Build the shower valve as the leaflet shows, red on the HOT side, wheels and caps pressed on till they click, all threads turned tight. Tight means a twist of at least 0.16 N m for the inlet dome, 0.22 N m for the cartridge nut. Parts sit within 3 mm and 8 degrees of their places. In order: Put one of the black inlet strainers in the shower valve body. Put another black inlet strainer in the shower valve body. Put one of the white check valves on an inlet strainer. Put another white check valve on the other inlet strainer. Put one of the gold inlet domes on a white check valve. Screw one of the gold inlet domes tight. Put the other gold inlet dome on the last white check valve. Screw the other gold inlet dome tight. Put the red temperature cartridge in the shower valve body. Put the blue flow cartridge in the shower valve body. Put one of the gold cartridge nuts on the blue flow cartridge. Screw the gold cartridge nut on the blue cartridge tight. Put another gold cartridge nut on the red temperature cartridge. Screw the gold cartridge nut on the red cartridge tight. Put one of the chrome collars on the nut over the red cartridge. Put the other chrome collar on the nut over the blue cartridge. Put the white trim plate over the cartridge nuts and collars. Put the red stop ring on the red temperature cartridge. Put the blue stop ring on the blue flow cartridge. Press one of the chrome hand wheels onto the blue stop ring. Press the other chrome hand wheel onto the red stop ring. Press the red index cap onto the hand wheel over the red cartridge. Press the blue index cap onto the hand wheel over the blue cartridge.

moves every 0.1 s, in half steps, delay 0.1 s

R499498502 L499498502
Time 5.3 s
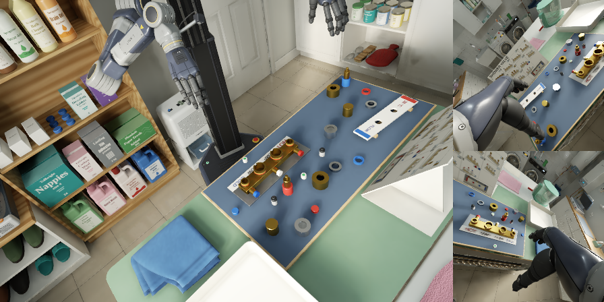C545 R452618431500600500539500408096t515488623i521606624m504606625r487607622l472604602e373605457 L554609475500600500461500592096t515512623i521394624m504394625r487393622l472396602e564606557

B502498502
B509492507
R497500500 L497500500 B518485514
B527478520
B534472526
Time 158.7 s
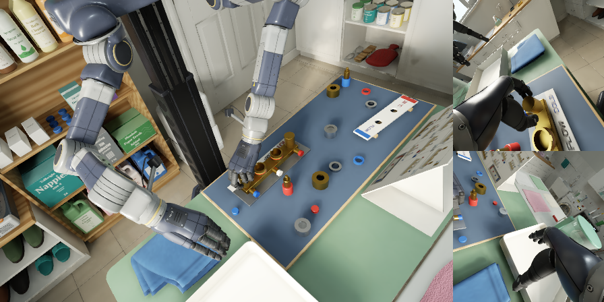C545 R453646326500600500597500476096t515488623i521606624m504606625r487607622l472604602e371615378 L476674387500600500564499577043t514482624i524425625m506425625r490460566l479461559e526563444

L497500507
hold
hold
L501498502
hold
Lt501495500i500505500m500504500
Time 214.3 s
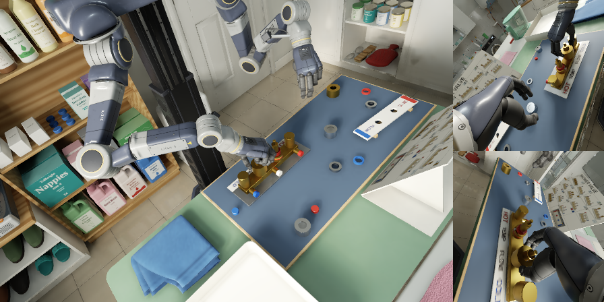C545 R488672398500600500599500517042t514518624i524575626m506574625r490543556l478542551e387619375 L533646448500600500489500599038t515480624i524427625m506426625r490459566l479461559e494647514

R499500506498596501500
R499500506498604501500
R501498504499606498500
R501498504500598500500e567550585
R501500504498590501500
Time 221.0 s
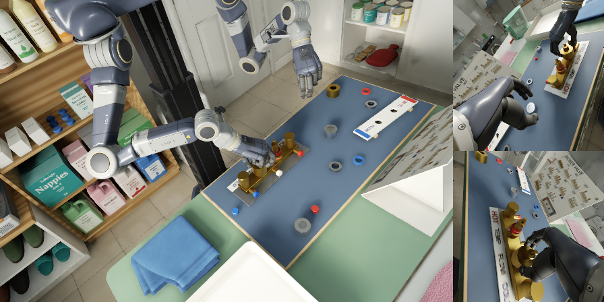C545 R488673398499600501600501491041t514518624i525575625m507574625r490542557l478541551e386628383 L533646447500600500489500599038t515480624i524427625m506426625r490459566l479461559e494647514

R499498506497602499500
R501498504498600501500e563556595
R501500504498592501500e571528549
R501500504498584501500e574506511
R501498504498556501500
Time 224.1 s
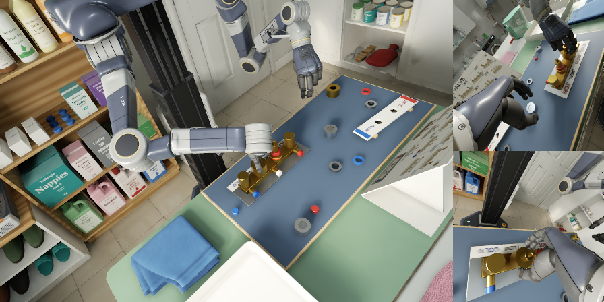C545 R488670399500600500483500598053t515513625i524581626m506581625r490540566l479539559e419609369 L533646448500600500489500599038t515480624i524427625m506426625r490459566l479461559e494647514

R498498501500394500500e598462528
R498504501498408501500
R498514501498448501500
R498522501500484500500
hold
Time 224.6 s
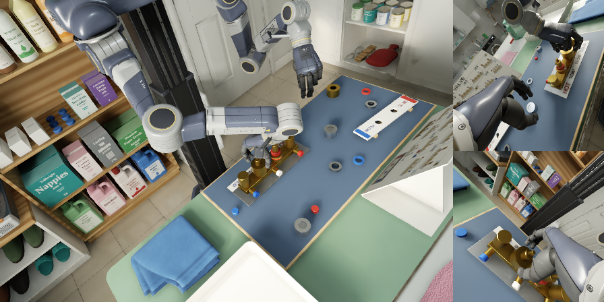C545 R488671399500600500421500561053t515513625i524581626m506581625r490540566l479539559e440601375 L533646448500600499489501599038t515480624i524427625m506426625r490459566l479461559e494647514

R496504498
hold
hold
Rt500505500i500495500m500496501
hold
Rt500505500i500494500m500495501
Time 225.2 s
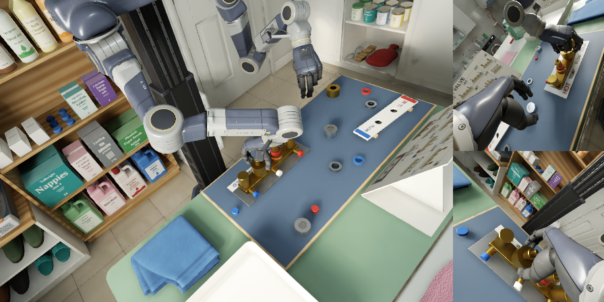C545 R488673399500600500421500561051t515514625i524580626m506580625r490540566l479539559e440602376 L533646448500600499489501599038t515480624i524427625m506426625r490459566l479461559e494647514

Rt500499500i500499500m500494500
Rt501500500i500498500m500499500
R498498501500504500500t501515498i499492499m500493498r500501499l500501499
R498500501500512500500t502530493i498485497m499487496r500500497l501501498
R498500501500526500500t504540487i498480495m499481493l501501497
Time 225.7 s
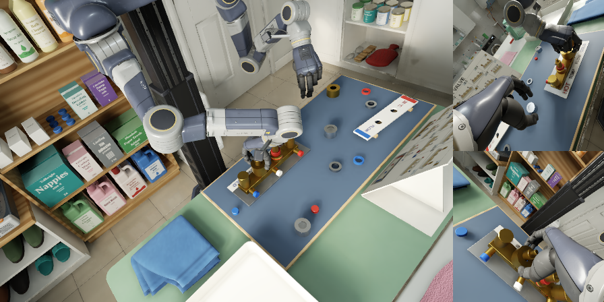C545 R488673399500600500422500563044t515517625i524576626m506576626r490540565l479539559e440602376 L533646448500600499489501599038t515480624i524427625m506426625r490459566l479461559e494647514

R497498502499558498500t504538487r500500497e460512479
R497498502499588498500t504539487i498478494m500481493r500500497l500500498
R496500501500602500500r500500497l500500498
R496500501502604499500r500500497l500500498e398534481
R497500502500604500500
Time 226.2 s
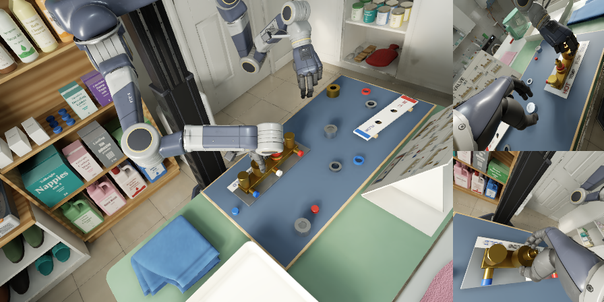C545 R488673399500600500481500598042t513518624i524575625m506575625r490540561l479540555e425608371 L533646448500600499489501599038t515480624i524427625m506426625r490459566l479461559e494647514

R497500502500604500500t507539487r500501497l500501498
R498500501500604500500e396534509
R497500502499604498500
R497500502499600498500t507539486r499501498l500501498
R497500502500596500500
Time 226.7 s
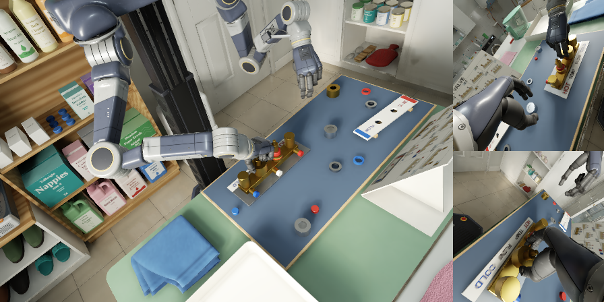C545 R488673398500600499571501570042t513518625i524575625m506575625r490541558l479541552e398617371 L533646448500600499489501599038t515480624i524427625m506426625r490459566l479461559e494647514

R495500503500594500500
R496500505500594500500m499481494r500502499
R499500506500596500500
R499500506497598499500
R498498504497600499500
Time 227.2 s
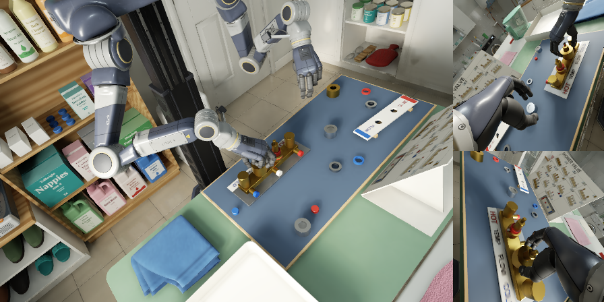C545 R488673398500600501599500487042t514518624i524575625m506574625r490543556l478542551e386630386 L533646447500600500489500599038t515480624i524427625m506426625r490459566l479461559e495647514

R501498504498602501500
R501498504498598501500e564548589
R498500504498590501500e567520539
R499498503498580501500
R501498504498550501500
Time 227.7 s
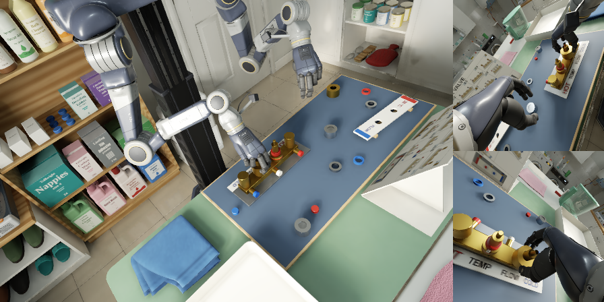C545 R488673398501600501551501414042t514518624i524575625m506574625r490543556l478542551e398646409 L533646448500600500489500599038t515480624i524427625m506426625r490459566l479461559e495647514

hold
R499498503498502501500
hold
Rt506532491i498483496m500485495
Rt502513498i499493499m500494499
Rt500499500i500501500m500501500
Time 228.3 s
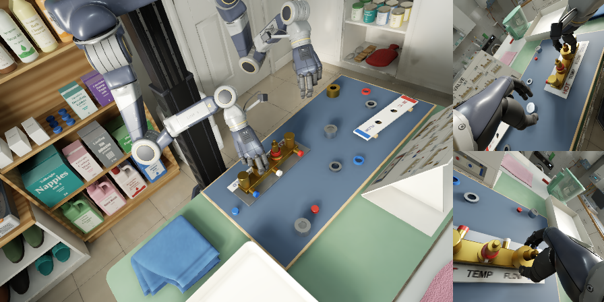C545 R488673398500600501538500407042t514518624i524575625m506574625r490543556l478542551e404645409 L533646448500600499489501599038t515480624i524427625m506426625r490459566l479461559e494647514

Rt500498500i500502500m500502500
R498498504498496501500t500498500i500503500m500503500
R498492504t500497500i500504500m500504500
R497486502500494500500t501495500i500505500m500506500r500499502l500499501
R498486501500466500500t501497500r500498506l500498505e477498494
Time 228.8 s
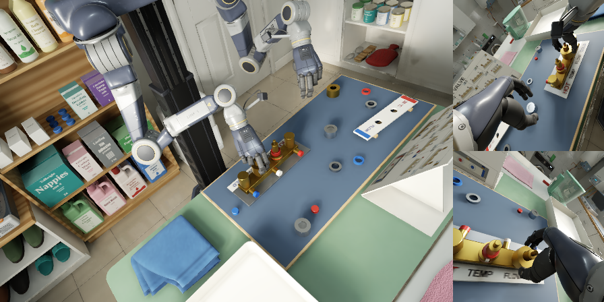C545 R488672399500600500539500408051t513513624i524579626m505579626r490543556l478542551e404645409 L533646448500600499489501599038t515480624i524427625m506426625r490459566l479461559e494647514

R497490499501432502500t501500500i499500500m501501500r500498504l500499504e447496492
R497492499500410500500t501502500i500499500r500497504l500499503e435486474
R498494501499398498500m501498500r500499505l501498503e435468438
R496498501500396500500
R496500501500396500500l501499502
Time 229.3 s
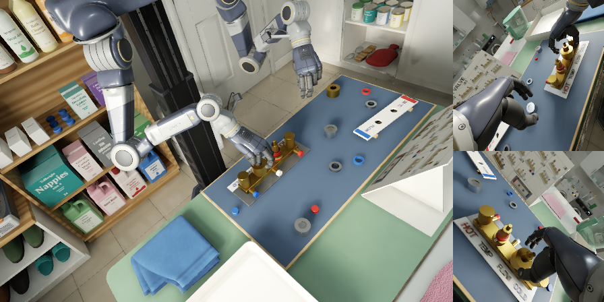C545 R488670399500600500591500458053t515513624i524581626m507581626r490540563l478538557e391642402 L533646448500600499489501599038t515480624i524427625m506426625r490459566l479461559e495647514

R498500501500398500500r500500502l501500501
R499500498503400501500r500500501l500501501
R499498498503402501500
R500496500502402499500l500501501
R501496502502398499500
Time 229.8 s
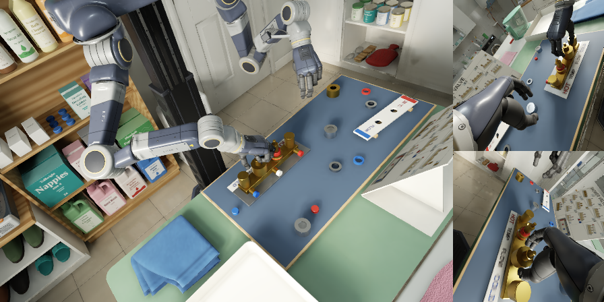C545 R487670399499600499587501550053t515513624i524581626m507580626r490540566l479539558e389621376 L533646448500600499489501599038t515480624i524427625m506426625r490459566l479461559e495647514

R503496501502394499500l500500501
R501496502502392499500
R502498503502392499500
R502498503500394500500e613460500
R499498503500394500500
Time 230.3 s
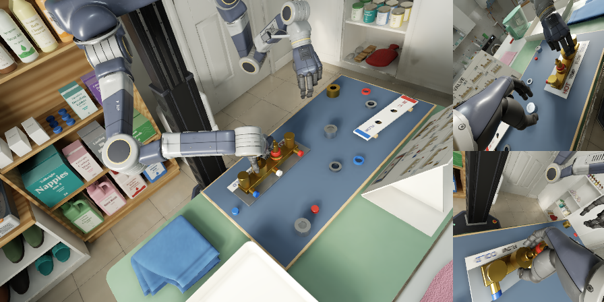C545 R488670399500600500505500600053t515513624i524581626m507580626r490540566l478539559e412612369 L533646448500600500489500599038t515480624i524427625m506426625r490459566l479461559e495647514

R498498501500392500500
R498498501500392500500e597462527
R498502501499404498500
R498514501499442498500
R497522502
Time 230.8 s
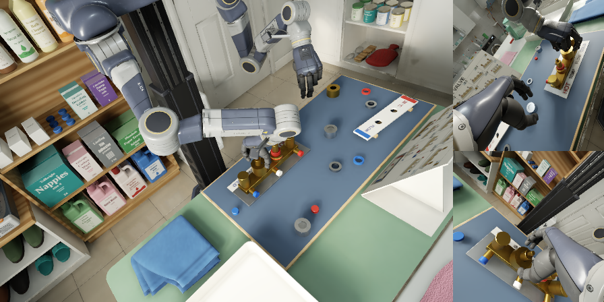C545 R488670399501600500422500563053t515513624i524581626m507580626r490540566l478539559e438602374 L533646448500600499489501599038t515480624i524427625m506426625r490459566l479461559e494647514

R496516501498498501500
hold
hold
hold
Rt500505500i500495500m500494500
hold
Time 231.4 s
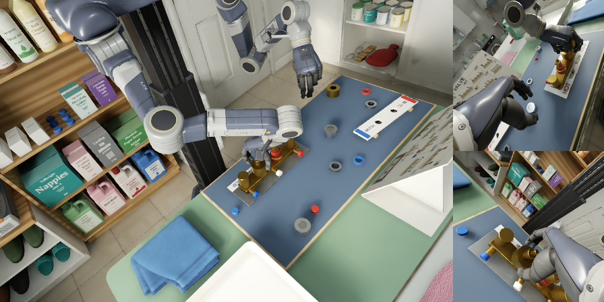C545 R488673399500600500420500561052t515513624i524580626m507580626r490540566l478539560e440603376 L533646448500600499489501599038t515480624i524427625m506426625r490459566l479461559e495647514

R497498499500502500500t500505500i500495500m500494500
Rt500499500m500499500
Rt501513498i499493499m499493498r500500499l501500499
R498498501500502500500t503528493i498486497m499486495r500500497l501500497
R498498501500512500500t504539488i498481496m499481493
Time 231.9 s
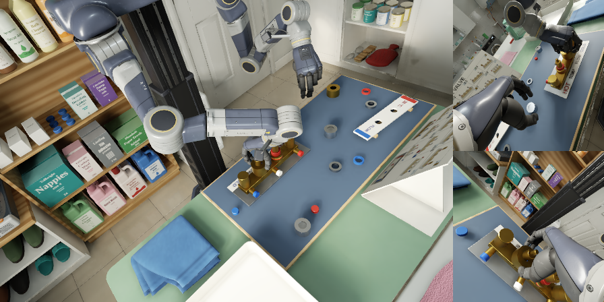C545 R488673399500600500421500561044t514516624i524576626m506575626r490540565l479539559e440603376 L533646448500600499489501599038t515480624i524427625m506426625r490459566l479461559e495647514

R497498499500528500500i498481495r500500497l501500497
R496498501500558500500t504538487i498479495m500480493r500500497l501500497e459512482
R496498501499588498500
R496498501501602497500r500500497l500500498e407530473
R496500501502604499500
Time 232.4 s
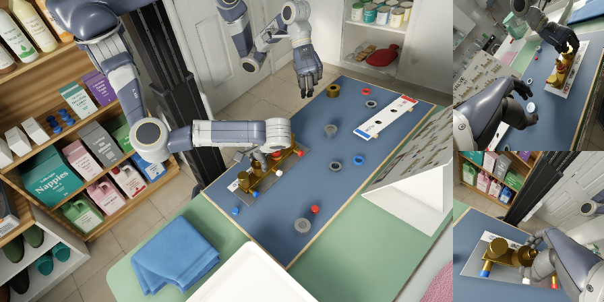C545 R488673399500600499462501593042t513518624i525575625m506574625r490540561l480539554e431606372 L533646448500600499489501599038t515480624i524427625m506426625r490459566l479461559e494647514

R496500501500604500500t506538487i497480495r500501497l500501498
R497498502500604500500e393536502
R497500502500606500500
R497500502499604498500t507538487r499501499l500501499e402530519
R497500502499600498500
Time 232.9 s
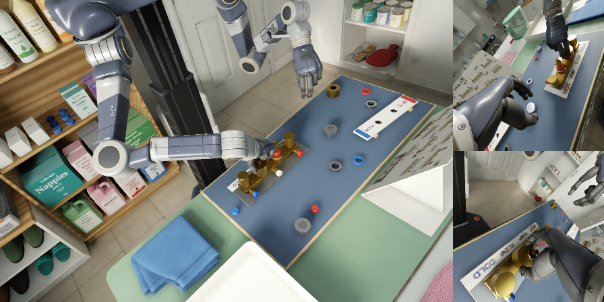C545 R488673398499600500557501582042t513518624i524575625m506574625r491541558l479540552e403616371 L533646448500600499489501599038t515480624i524427625m506426625r490459566l479461559e494647514

R497500502500596500500
R495500503500596500500t507538487r500501499l500501499
R496500505499596498500
R497500507499596498500
R499500506500598500500r500502499
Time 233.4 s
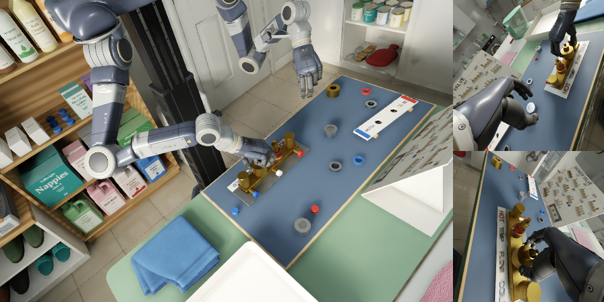C545 R488673398500600500600500506042t514518624i524575625m506574625r490542556l478542551e386627382 L533646448500600500489500599038t515480624i524427625m506426625r490459566l479461559e494647514

R499498506500600500500
R501498504498602501500
R501498504498598501500e564548592
R499498506498588501500e564522539
R499500506498578501500
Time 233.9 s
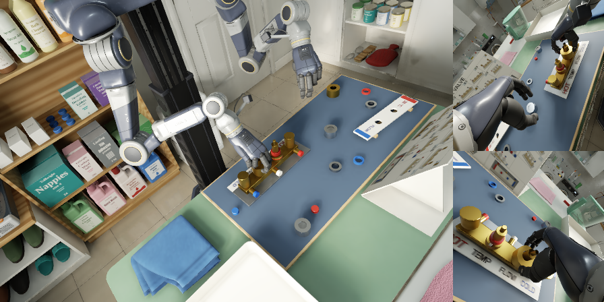C545 R488673398500600501565501424042t515518624i524575625m506574625r490543556l478542551e394645410 L533646448500600500489501599038t515480624i524427625m506426625r490459566l479461559e494647514

R501498504497552499500
hold
R501498504500504500500
hold
hold
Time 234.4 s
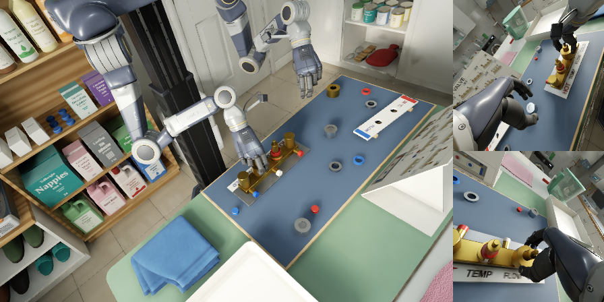C545 R488673398500600501538501407042t514518624i524575625m506574625r490543556l478542551e403646410 L533646448500600500489500599038t515480624i524427625m506426625r490459566l479461559e494647514

Rt505534490i498483496m499484495
Rt502515498i499493499m500493499
Rt500499500i500501500m500501500
R499498503498496501500t500498500i500502500m501502500
R499492503t500498500i500503500m500503500
R499484503500492500500t500497500i500504500m500503500
R499484503500462500500t501495500i500505500m500505500r500498504l500499503e472500497
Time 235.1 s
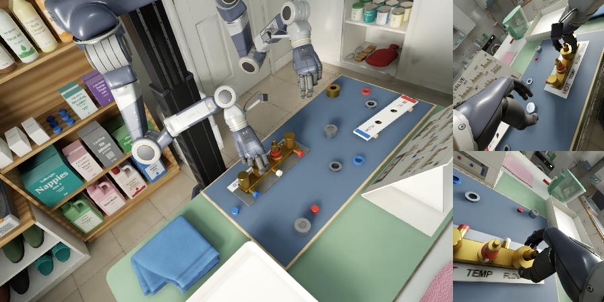C545 R488673399500600500539500408047t514515624i524578625m506577626r490543556l478542551e404646409 L533646448500600499489501599038t515480624i524427625m506426625r490459566l479461559e494647514

R498488501500428500500t501497500i500502500r500499503e444498499
R496492501500408500500t501500500m500501500r500498507l501498506e432488478
R496496501499398498500i500499500r500499504l500499504e436468437
R497498499500396500500r500500504l500500503
R498500501503396501500t500501500r500500502l500500502
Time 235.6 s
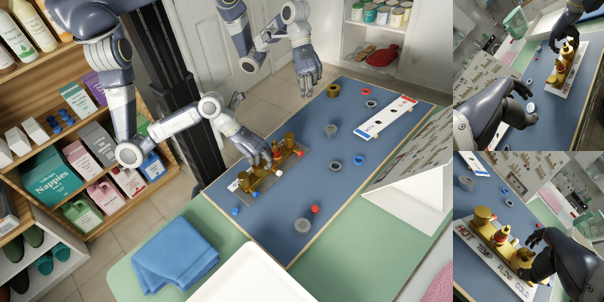C545 R488670399499600499587500451054t515512624i524581625m506581626r490541562l479540556e391642403 L533646448500600499489501599038t515480624i524427625m506426625r490459566l479461559e494647514

R498500501503396501500r500500502
R498498501502398499500
R500496500502400499500r500499502l500500501
R500496500502398499500
R503496501502396499500
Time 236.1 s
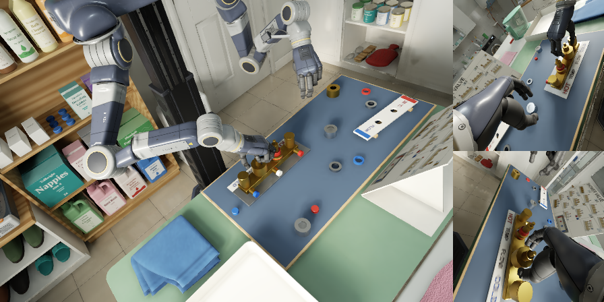C545 R488670399499600499590502544053t515513624i524581625m506580626r490541565l478539558e389622376 L533646448500600499489501599038t515480624i524427625m506426625r490459566l479461559e495647514

R504496502502394499500l501500501
R502498503502394499500
R499498503502392499500
R499498503500392500500e613456500
R499498503500394500500
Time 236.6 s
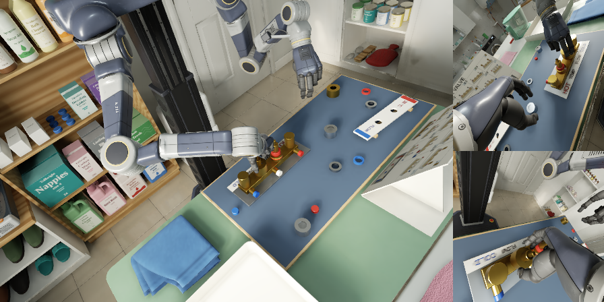C545 R488670399500600500511500599053t515513624i524581625m506580626r490540566l479539560e413612370 L533646448500600500489500599038t515480624i524427625m506426625r490459566l479461559e495647514

R498498501500394500500
R498500501500392500500e597462527
R498504501498410501500
R498514501498452501500
R498520501
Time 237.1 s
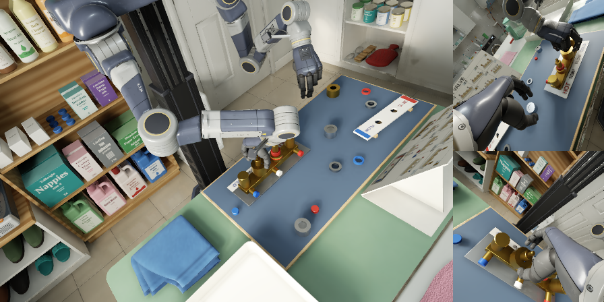C545 R488670399500600500425500566053t515513624i524581625m506580626r490540566l479539560e439602374 L533646448500600499489501599038t515480624i524427625m506426625r490459566l479461559e494647514

R496514501
R496504498499500498500
hold
R498498501
Rt500505500i500495500m500494500
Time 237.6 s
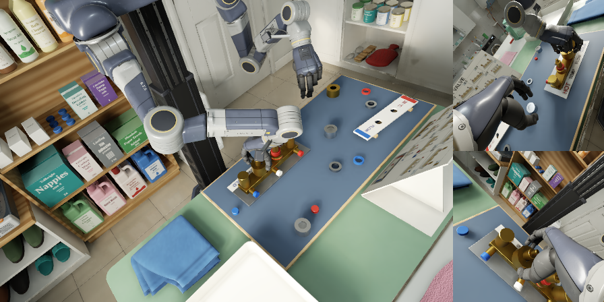C545 R488673399500600500420500561053t515513624i524581625m506580626r490540566l479539560e440603376 L533646448500600499489501599038t515480624i524427625m506426625r490459566l479461559e494647514

hold
Rt500505500i500495500m500494500
R497500499500502500500t500499500i500499500m500499500
Rt501512498i499494499m500494498r500500499l500500499
Rt502527494i499487498m500487496r500500497l500500497
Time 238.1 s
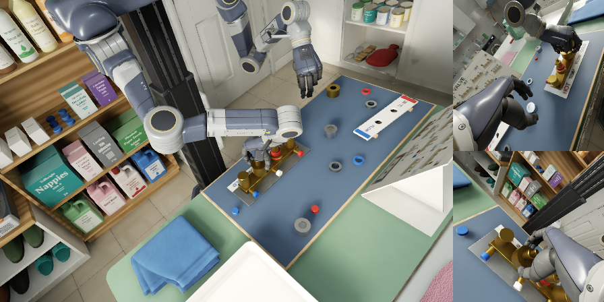C545 R488673399500600500421500561046t515515625i524577626m506576626r490540566l479539560e440603376 L533646448500600499489501599038t515480624i524427625m506426625r490459566l479461559e494647514

R498498501500504500500t504539488i498481496m500481493
R498498501500516500500t504537488r500500497l501500497
R498498501500536500500t505538487i498479495m499479493r500500497l501501498
R496498501500568500500r500500497l501501498e450516478
R496500501502594499500r500500497l500500498
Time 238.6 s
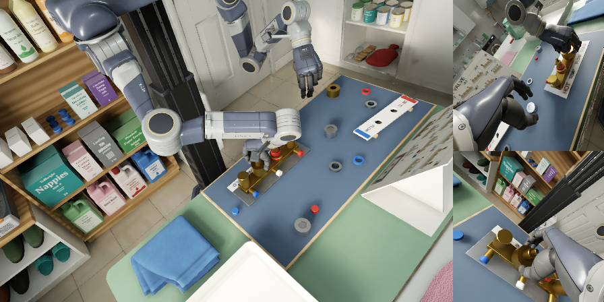C545 R488673399500600500430500571042t514519624i524576625m506575625r490540562l479540556e437605375 L533646448500600499489501599038t515480624i524427625m506426625r490459566l479461559e494647514

R496500501501602497500
R496500501499604498500m500481493r500500497l500500498e396536485
R496500501500604500500
R497500502500604500500e395536505
R497500502500606500500t505538487r499501499l500501498
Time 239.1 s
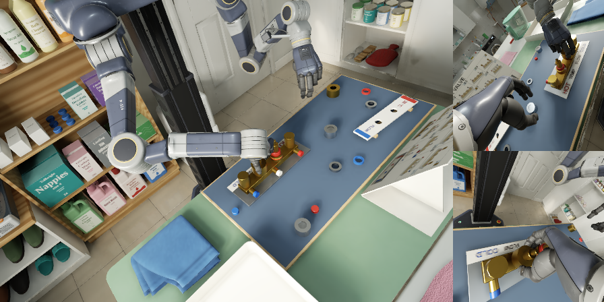C545 R488673398500600499516501599041t514518624i524575625m505574625r491540558l479540553e412614370 L533646448500600499489501599038t515480624i524427625m506426625r490459566l479461559e494647514

R497500502500604500500
R495500503500602500500e420530532
R495500503499600498500r500501499
R496502505499596498500
R496500505500594500500
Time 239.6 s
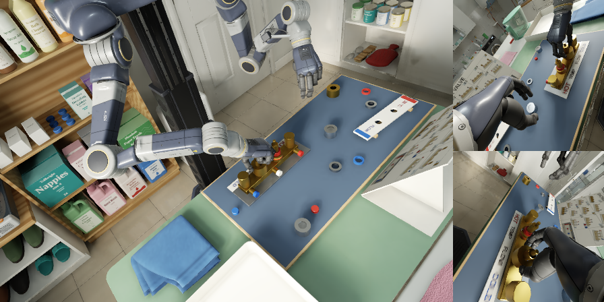C545 R488673398499600500591501542041t514518624i525575625m505574625r490541557l478541551e389623377 L533646448500600499489501599038t515480624i524427625m506426625r490459566l479461559e494647514

R498500504500596500500t506538487m500480493r500502499
R499500506498600501500
R501498504498602501500
R501498504498602501500
R499500506498594501500e563534569
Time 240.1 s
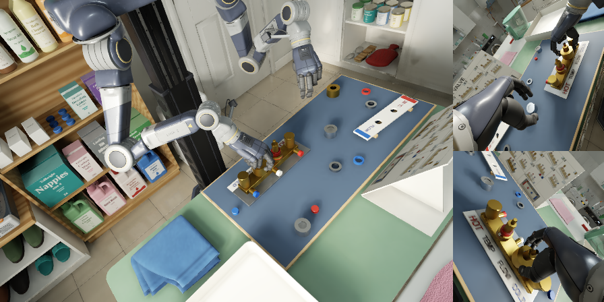C545 R488673398500600501588501453042t514518624i525575625m506574625r490543556l478541551e389642403 L533646448500600500489500599038t515480624i524427625m506426625r490459566l479461559e494647514

R498500504498584501500e563510516
R499500503498568501500
R501498504497538499500t507539487i497480495
hold
hold
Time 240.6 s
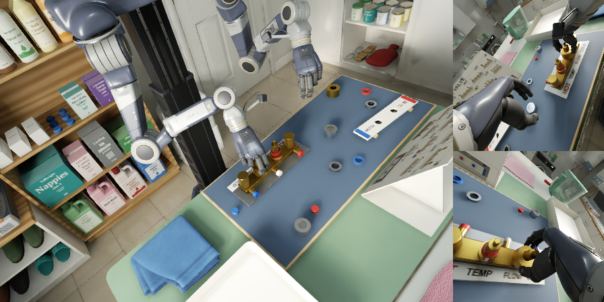C545 R488673398500600500539500408041t514518624i524574625m506574625r490543556l478541551e403646410 L533646448500600500489500599038t515480624i524427625m506426625r490459566l479461559e494647514

hold
Rt504527493i498487497m500487496
Rt501506499i500497499m500497499
Rt500499500i500501500m500501500
Rt500498500i500502500m500502500
R499492503t500497500i500503500m500503500
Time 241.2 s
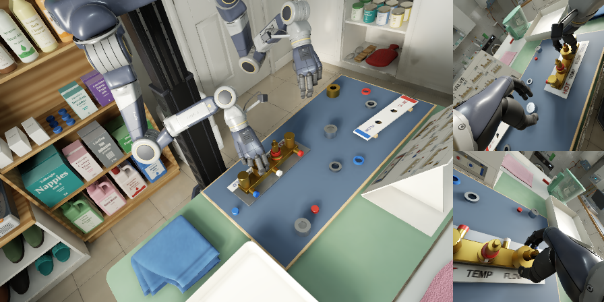C545 R488673398500600500538500408046t514515624i524576625m505575626r490543556l478541551e403646410 L533646448500600499489501599038t515480624i524427625m506426625r490459566l479461559e494647514

R498486504500492500500t500495500i500505500m500505500r500500501l500500501
R497486502501460502500t501496500i500505500m501506500r500498504l500499503e473502503
R498488501499428503500t501499500i500502500m501503500r500499503e447502507
R497490499500410500500m501500500r500498506l501498505e438492486
R498494501501398497500t500502500i500499500r500499505l500500504e437472441
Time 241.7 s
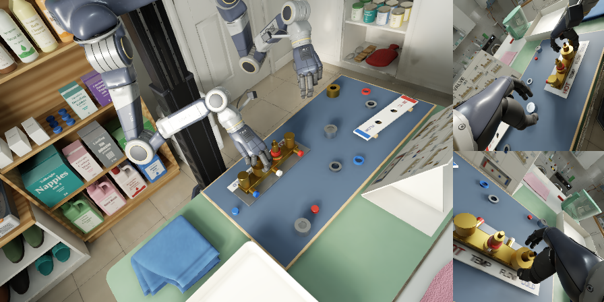C545 R488670399499600500570501428055t515511624i524581625m506582626r490542559l478540554e398646411 L533646448500600499489501599038t515480624i524427625m506426625r490459566l479461559e494647514

R497498499499394498500r500500504l500500503
R496502501500396500500r500500502l500500502
R496502501503400501500r500500502l500500502
R498498501503400501500
R500496500502400499500r500500502
